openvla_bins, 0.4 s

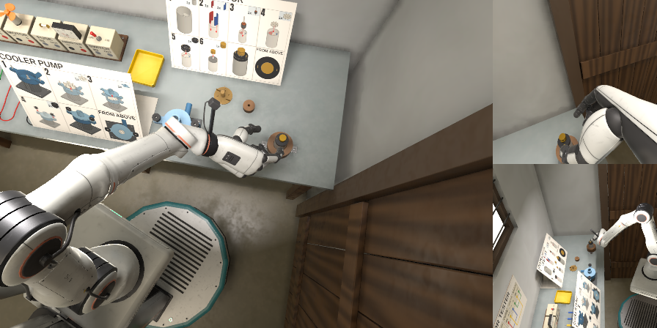R 63 -71 947, 51 -33 80, 70 70 -15, 46, tips 21 20 177, 22 113 178, 9 62 106, -14 58 93, -31 55 85. Camera 1114, 1 -21 -98

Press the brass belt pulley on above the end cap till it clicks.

123 131 120 128 128 128 87 128 128 128 128 128 128 128 128 128 128 128 128 128 128 128
